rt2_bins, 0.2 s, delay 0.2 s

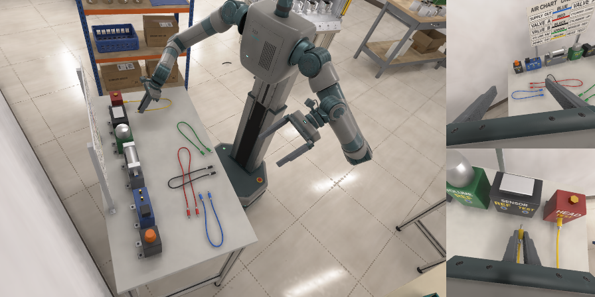R 562 -370 75, 45 -16 -88, -34 -94 0, 13. L 495 384 427, 76 -27 -60, -40 -91 -11, 128. Base. Camera 1140 617 1153, -53 -36 -76, -70 69 16

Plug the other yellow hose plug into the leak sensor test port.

0 128 128 127 128 128 128 242 128 128 128 128 128 128 0 128 128 128
